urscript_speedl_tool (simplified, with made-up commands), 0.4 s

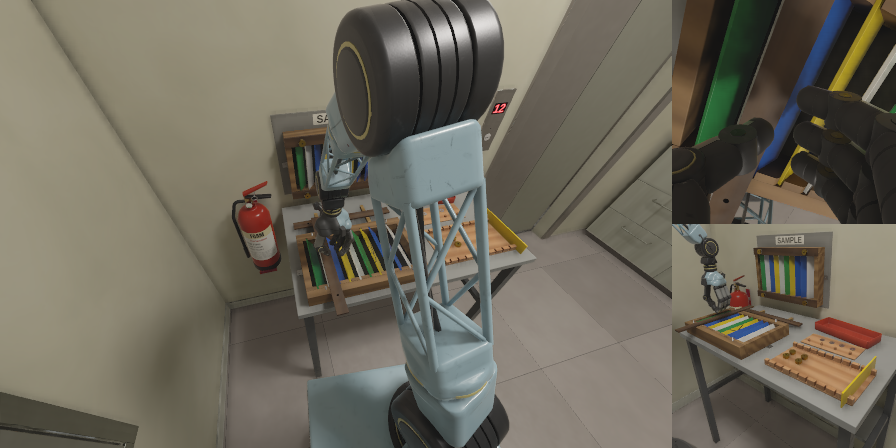R -13 676 567, 0 100 0, 82 0 57, 15, tips 0 -20 176, 30 18 178, 0 18 178, -30 18 179. Base. Camera 796, 0 70 71, 100 0 0

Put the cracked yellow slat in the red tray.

speedl(in_tool([-0.028, 0.082, -0.002, -0.01, -0.01, -1.54]), a=5)
rq_move(238)
set_thumb([0.000, 0.007, -0.003])
set_index([0.000, -0.002, -0.003])
set_middle([0.000, -0.003, -0.003])
set_ring([0.000, -0.004, -0.003])
set_base([0.000, 0.000, 0.000])
